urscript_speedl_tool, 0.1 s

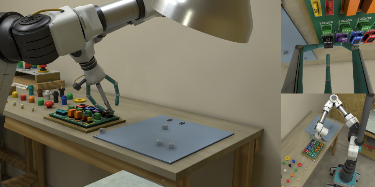R -111 371 1389, 33 86 38, -27 -31 91, 44, tips 0 -25 200, 25 13 200, -27 16 199. Base. Camera 418, 0 22 98, 100 -2 0

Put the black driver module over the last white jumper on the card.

speedl(in_tool([-0.007, 0.003, -0.013, 0.00, 0.00, 0.00]), a=5)
rq_move(184)
set_thumb([0.000, -0.019, 0.001])
set_index([0.019, 0.009, -0.002])
set_middle([-0.009, 0.008, 0.000])
set_base([0.000, 0.000, 0.00])
